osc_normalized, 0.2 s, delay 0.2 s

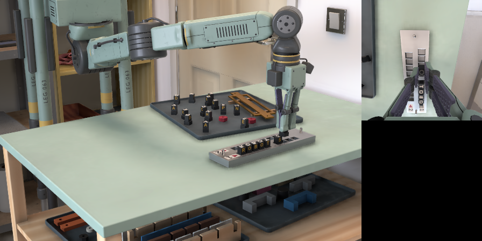R 814 316 70, 0 0 -100, 98 21 0, 12. Base. Camera 2009 -460 534, -88 37 -31, 39 92 -2

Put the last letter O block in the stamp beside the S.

[0.001, 0.001, -0.048, 0.000, 0.000, 0.000, 0.87, 0.000, 0.000, 0.000]
